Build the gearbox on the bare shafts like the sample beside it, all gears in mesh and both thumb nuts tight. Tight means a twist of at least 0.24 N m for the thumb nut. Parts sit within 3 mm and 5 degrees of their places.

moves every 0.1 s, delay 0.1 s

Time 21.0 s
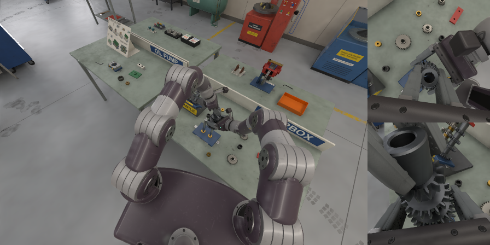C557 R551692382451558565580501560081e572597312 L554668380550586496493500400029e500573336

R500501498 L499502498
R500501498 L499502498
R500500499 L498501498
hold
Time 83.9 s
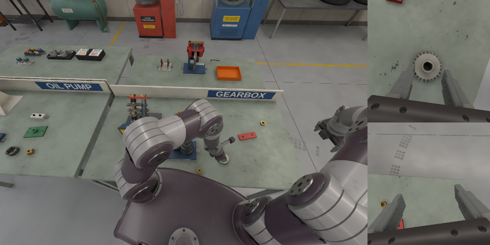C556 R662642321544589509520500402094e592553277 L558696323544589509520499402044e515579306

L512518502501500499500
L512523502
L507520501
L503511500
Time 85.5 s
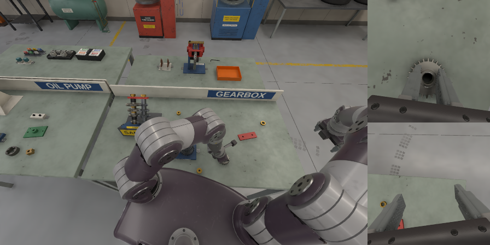C556 R662642321544589509520500402094e592553277 L564705324545589509520500402029e519589306

L475452486
L462452480
L456458477
L456466476
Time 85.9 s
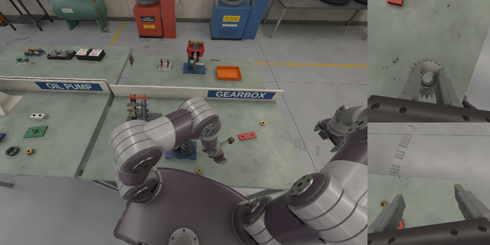C556 R662642321544589509520500402094e592552277 L552687318545589510521501402029e510572302

L459471478
L467478483
L477484488
L487491493
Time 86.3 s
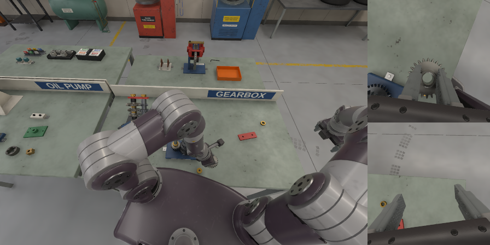C556 R662642321544589509520500402094e592553277 L537677310545589510521500402029e497560295

hold
L498498499
L499498499
hold
B500500506
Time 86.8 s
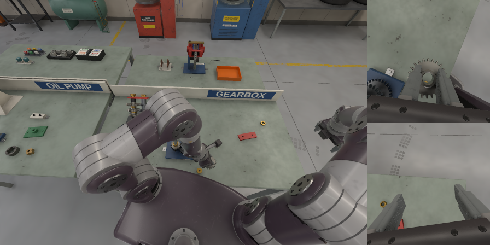C556 R662642321544589509520500402094e592553277 L535676309545589509520500402029e495557294

B500500517
B500501532
B500501546
B500501559
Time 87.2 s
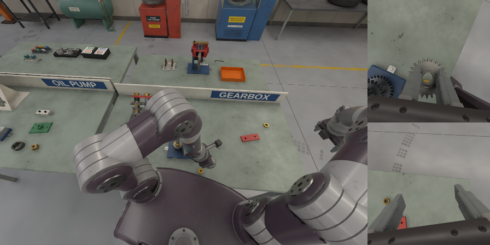C556 R662642321544589509520500402094e592553277 L535676309545589510520500402029e494557294

B500502568
B500502573
B500502576
B500501575
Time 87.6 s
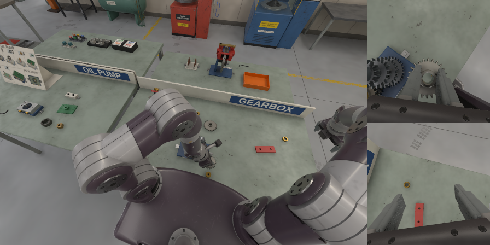C556 R662642321544589509520500402094e592553277 L535676309545589509520500402029e495557293

B501502571
B501501564
B500501555
B500501542
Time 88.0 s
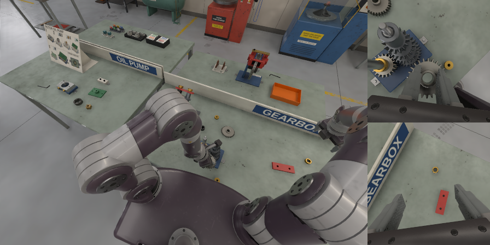C556 R662642321544589509520500402094e592553277 L535675309545589509520500402029e495557294

B500501528
B500500513
hold
hold
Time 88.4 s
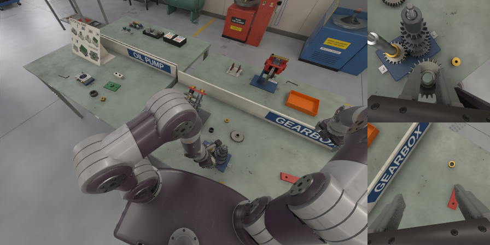C556 R662642321544589509520500402094e592553277 L536675309545589509520500402029e495557293

hold
hold
hold
L500487503
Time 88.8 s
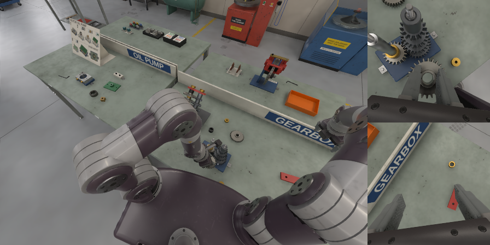C556 R662642321544589509520500402094e592553277 L535676309545589510520500402029e495557294

L503474507
L507459514
L509451521
L509450531
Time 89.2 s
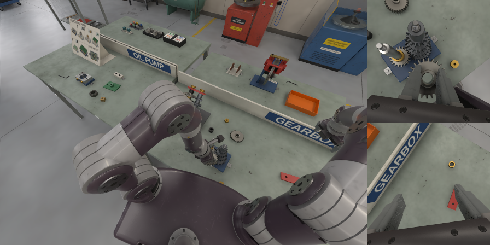C556 R662642321544589509520500402094e592553277 L537666312545589509520500402029e493550293

L507457539
L505476543
L505495541500499500500
L503509528
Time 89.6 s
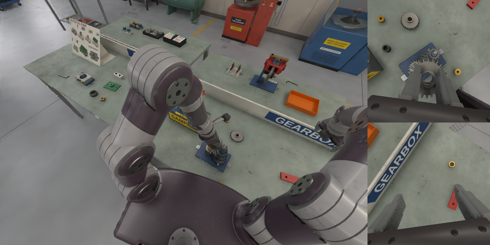C556 R662642321544589509520500402094e592553277 L540650327545589509520500402029e492537299

L501514513
L500510502
hold
hold
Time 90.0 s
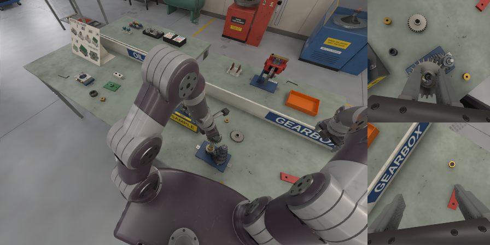C556 R662642320544589509520500402094e592553276 L542655334545589510521500402029e495542306

hold
L498499500
hold
hold
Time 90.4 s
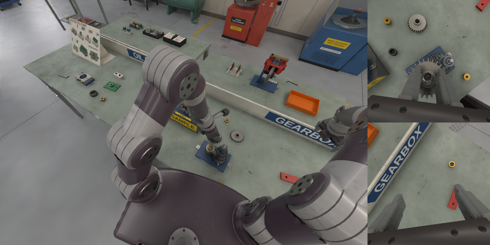C556 R662642321544589509520500402094e592553277 L542655334544589510521500402029e495542306

L498499499
hold
L498498500
L498498500
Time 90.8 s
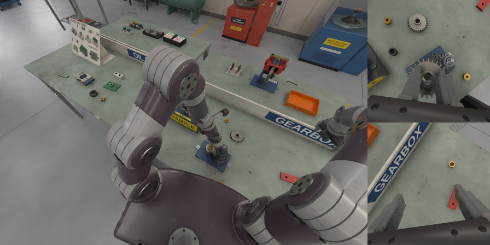C556 R662642321544589509520500402094e592553277 L542655334544589510521500402029e495542306

hold
L498500498500499500500
L499501497500497500500
L499502497500495499500
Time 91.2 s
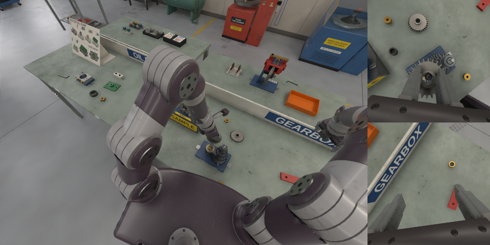C556 R662642321544589509520500402094e592553277 L542655334544589510522500403029e495542306

L498503497500494499500
L497504497500495500500
L498504498
L498504499500499500500
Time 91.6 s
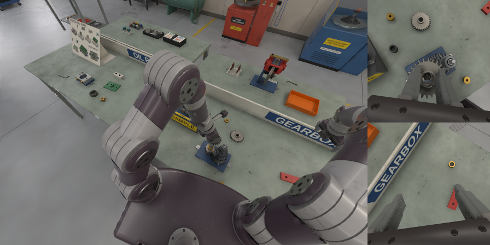C556 R662642321544589509520500402094e592553277 L542657334544589513529500404029e496544305

L499504499
L498504499
L498504499
L498504499
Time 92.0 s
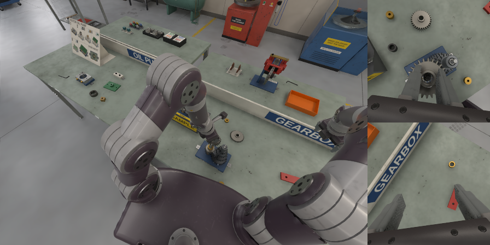C556 R662642321544589509520500402094e592553277 L542660334544589513530500404029e497546305

L499504499
L499504499
L498504499
L498503499
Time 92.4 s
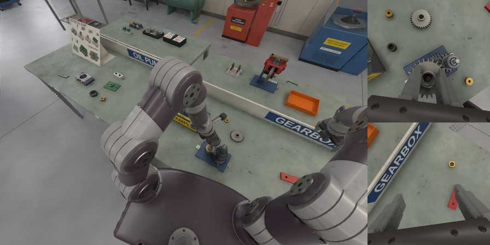C556 R662642321544589509520500402094e592553277 L542662334544589513530500405030e497548306

hold
hold
hold
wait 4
L499506499
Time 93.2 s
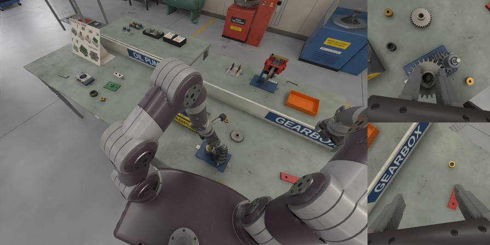C556 R662642321544589509520500402094e592553277 L542663334544589513530500404029e498549307

L499515499
L498525499
L498530499
L498525499501499500500
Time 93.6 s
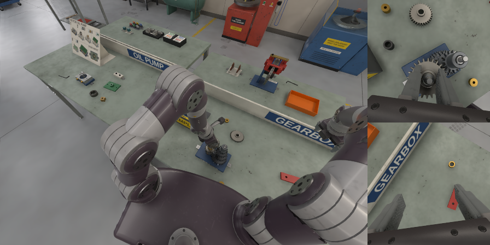C556 R662642321544589509520500402094e592553277 L542671334544589513530500404029e500554308

L498514499
L498504499
hold
L499499499
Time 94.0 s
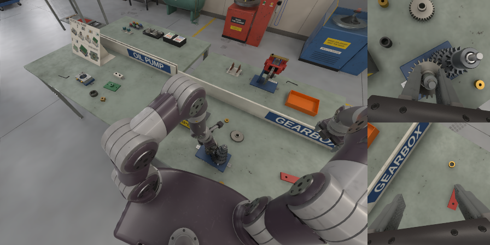C556 R662642321544589509520500402094e592553277 L542678334543589514531500405029e501561310

hold
hold
L498500499500501500500
L498502499
L499504499
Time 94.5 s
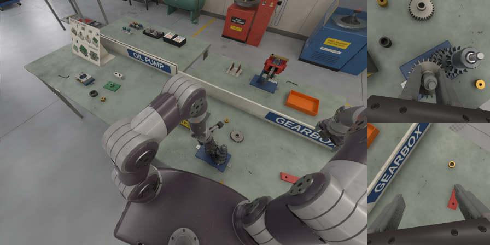C556 R662642321544589509520500402094e592553277 L542678333543589514530500405029e501561310

L499504499
L498504499
L498503500
L498504499
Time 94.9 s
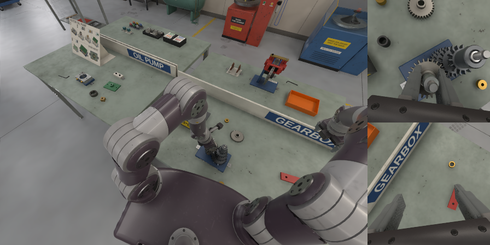C556 R662642321544589509520500402094e592553277 L542681333543589514530500404029e502563310

L499503499
L499501499
L498500499
hold
L498500499499500500500
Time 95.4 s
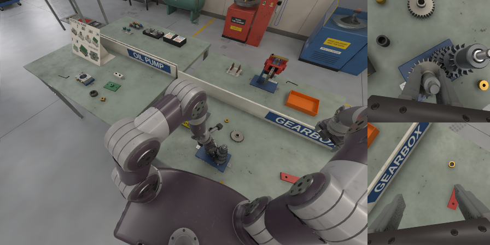C556 R662642321544589509520500402094e592553277 L542682334544589514530500404029e502565311

hold
hold
L498498499500500500500
hold
hold
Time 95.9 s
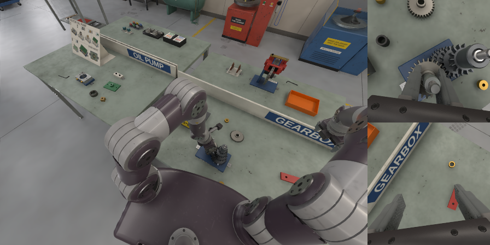C556 R662642321544589509520500402094e592553277 L542682333544589513530500404029e502565311

hold
L499499500500500500515
hold
R499499499500500500462 L498499499
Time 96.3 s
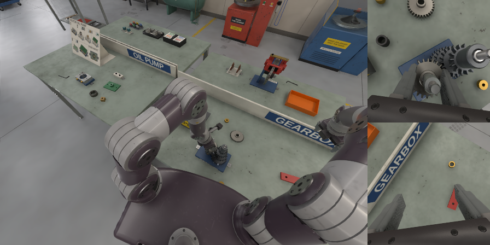C556 R662642321544589509520500402094e592553277 L542682334544589513529500404044e502564311

R503506496500501500500 L494492498
R509515493500502500500 L489481496
R518527487500504500500 L477469497499499502500
R525536483500506499500 L463462498498499504500
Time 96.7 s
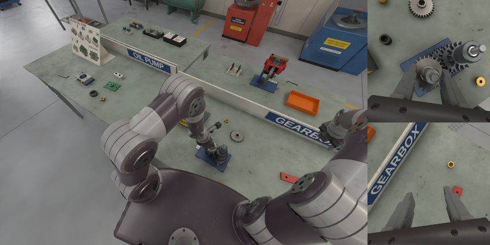C556 R665647319544590508518500402056e594554277 L539677333543589513530500405044e500561310

R529543480500507499500 L449466503498499506500
R529545480500507499500 L440476508497498507500
R529545481500506499500 L436483512496498508500
R529545481500506499500 L434485512496498509500
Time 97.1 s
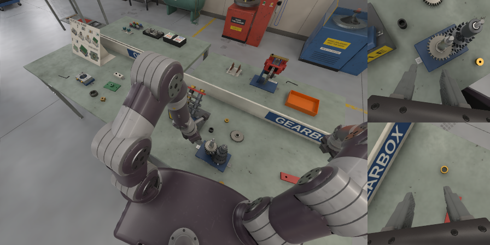C556 R677665311544590503508500400056e605567279 L518664335536593511532499405044e488546310

R528545481500507498500 L434485512497498509500
R527545481500507498500 L434485511497498509500
R523543484501506498500 L434485511497498509500e468487497
R518541487501505499500 L433485511497498510500e470491491
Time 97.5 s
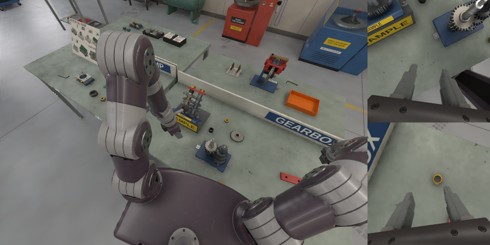C556 R688685303545589499499500400056e615584279 L492657340526596507535498406044e474538313

R511532491500503499500 L432485511497497510500e473494488
R504523496 L432485512497497510500e476496491
R501512499 L432484512497498510500e479497494
L432484512497498510500e481498497
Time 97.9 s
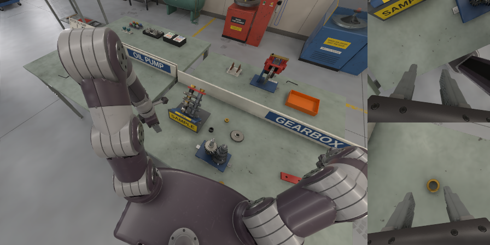C556 R692697301545589497495500400056e620598278 L465650345514599504538499408044e462534308

L437485510497498509500e483500499
L444487509497498508500e485502501
L456489507498498507500
R499499500 L468492505499499506500
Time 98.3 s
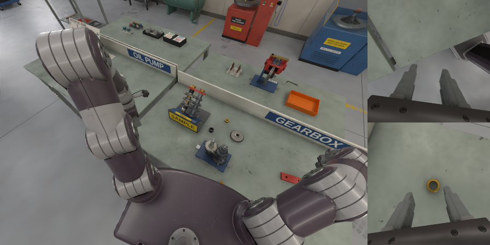C556 R693698301545589498495500400056e621599278 L442645349504600501541499409044e455534307

L482495503499499504500
hold
L498499500
hold
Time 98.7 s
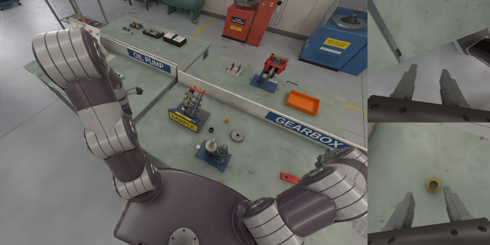C556 R693698301545589498495500400056e620599278 L436643350500600500542500409044e453535308

hold
hold
hold
L499500499
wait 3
R506507496500501500488
R513515493
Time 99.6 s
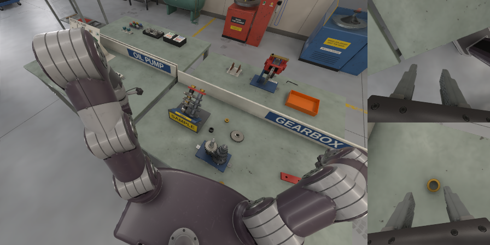C556 R693698301545589498495500400056e620599278 L436643350500600500542500409044e453535308

R517524492
R517526492501500499500
R511522494
R505512497
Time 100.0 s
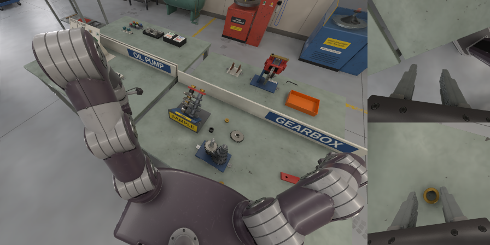C556 R699707298545589497494500400044e624610277 L436643350500600500542500409044e453535308

R501504499 L499500499
hold
hold
hold
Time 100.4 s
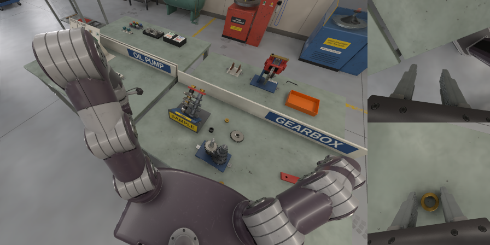C556 R700710297546589498494500400044e625615276 L436643350500600500542500409044e453535308

R499499499500500500460
R499499499500500500460
R499499499500500500468
hold
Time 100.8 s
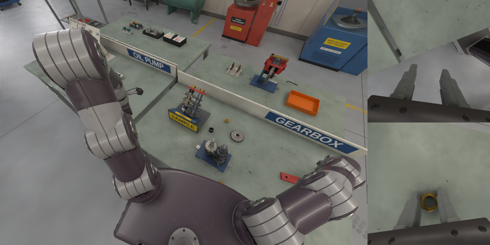C556 R700710297546589498494500400032e624615276 L436643350500600500542500409044e453535308

R499492499
R499481499
R488471502
R469467507
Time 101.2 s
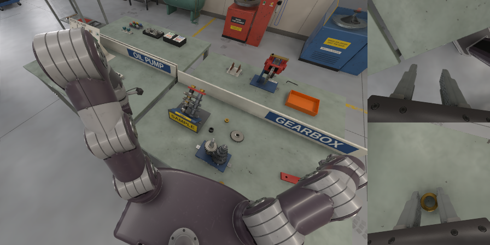C556 R700706297546589498494500400032e624611276 L436643350500600500542500409044e453535308

R452467511500497500500
R444471514500493501500
R441475514499490501500
R441477514499489501500e461468500
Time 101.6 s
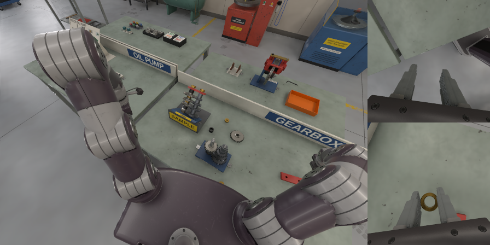C556 R681693302546589501501501400032e615593278 L436643350500600500542500409044e453535308

R441478514500489501500e460470497
R440478514500490501500e461471496
R441477514500489501500e460473496
R440479514500489501500e460477494
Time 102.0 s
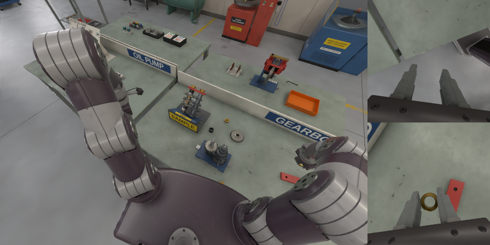C556 R657684309546588508516500401032e598580277 L436644350500600500542500409044e453535308

R440479513500489501500e462477493 Le500501501
R441479513500489501500
R441480513499489502500e469473496 Le500501500
R440480512499489502500e472472499 Le501500500
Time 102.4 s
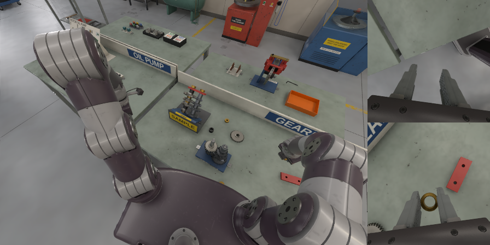C556 R633675315544588515531500405032e582571273 L436644350500600500542500409044e453535308

R440480512500489501500e474471500 Le501500500
R440480512500489501500e475472501 Le501500500
R440481512500489501500e477473504 Le501500500
R440483511500489501500e478474507 Le501500500
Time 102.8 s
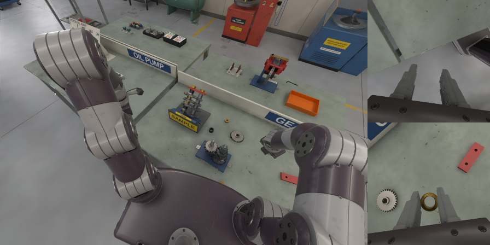C556 R609667320542589521545499411032e570559272 L436644350500600500542500409044e453535308

R439484512500489501500e477476509 Le500500499
R439485512500489501500e476480507 Le501500500
R438487511500489501500
R438488511500489501500
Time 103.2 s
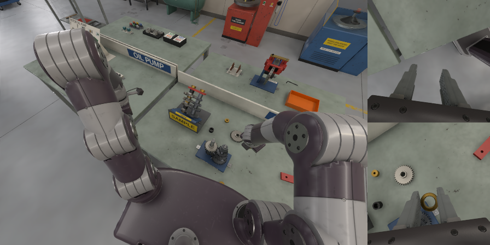C556 R584660325538588527558499419032e560550275 L436644350500600500542500409044e453535308

R438489511499491502500 L500499498
R438490511499494502500
R441492510
R446495509
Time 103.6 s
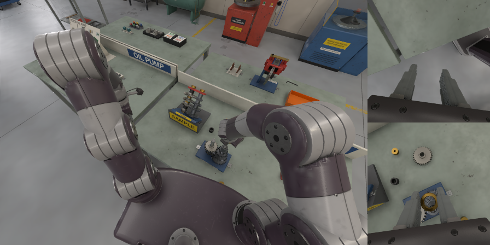C556 R558656330535589530567499425032e549546276 L436644350500600500542500409044e453535308

R459501506
R476510503
R490513501
hold
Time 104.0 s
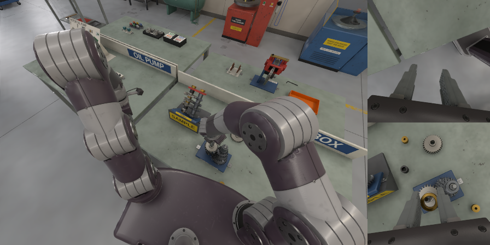C556 R544658333534589530567499425032e541548280 L436644350500600500542500409044e454535308

R500501499
hold
hold
hold
hold
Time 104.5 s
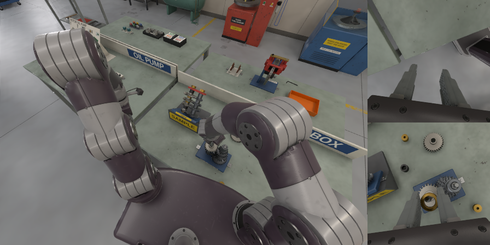C556 R544659333534589530567500426032e540549281 L436644350500600500542500409044e453535308

R501501501
R500502502501500500500
R500503503
R500504502
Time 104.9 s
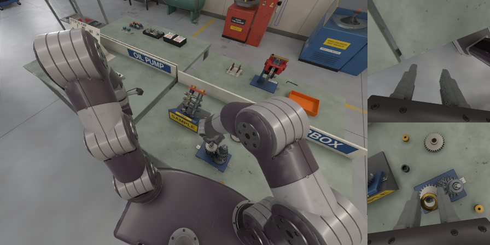C556 R543660334534589530567500426032e539550281 L436644350500600500542500409044e453535308

R501505501
R501504500
R501504500
R501505499
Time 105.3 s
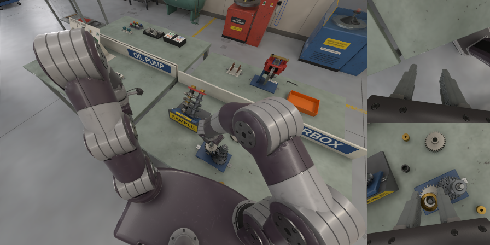C556 R543662335534589530567500426032e539551283 L436644350500600500542500409044e454535308

R500505499
R500505499
R501505498
R501505498
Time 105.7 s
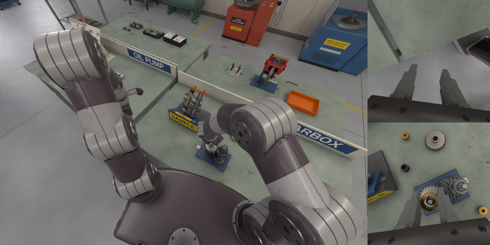C556 R543665335534589530567500426032e538553284 L436644350500600500542500409044e454535308

R501505499
R501505499
hold
R500500499
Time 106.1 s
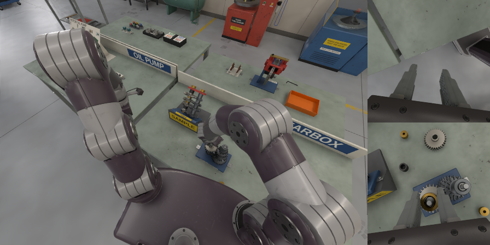C556 R544667335534589530567500426032e538555285 L436644350500600500542500409044e454535308

hold
hold
R501507499
R501515499
R501524499500500499500
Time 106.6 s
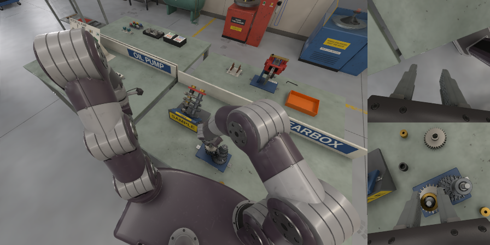C556 R543669335534589531567500426032e538556286 L436644350500600500542500409044e453535308

R501529499
R501523499
R500512499
hold
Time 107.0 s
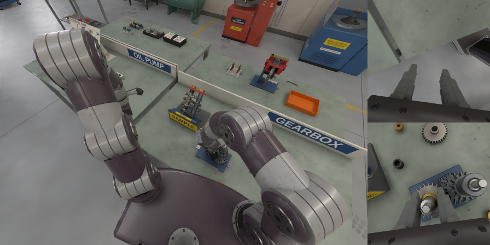C556 R544679335535589530567499426032e536564290 L436644350500600500542500409044e454535308

hold
R501499499
hold
R501499499500500500512
hold
